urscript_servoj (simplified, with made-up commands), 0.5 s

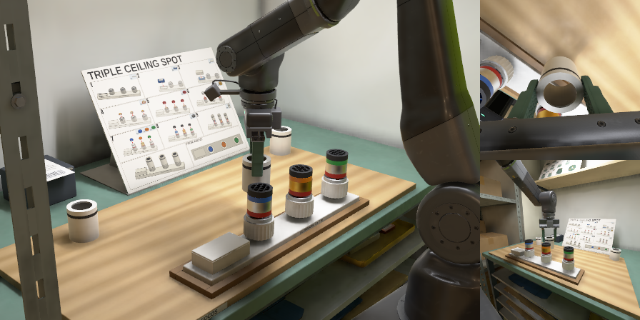R joints -10 27 95 0 58 -40, 494 10 140, 0 0 -100, 76 -65 0, 55. Torso joints 469. Base. Camera -293 792 574, 68 -64 -36, -68 -73 1
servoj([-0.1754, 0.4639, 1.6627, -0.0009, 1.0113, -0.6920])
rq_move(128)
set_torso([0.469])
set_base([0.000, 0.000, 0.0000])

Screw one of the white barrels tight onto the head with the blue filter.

servoj([-0.3447, 0.2443, 1.7034, -0.0018, 1.1961, -0.6757])
rq_move(153)
set_base([0.000, 0.000, 0.0001])
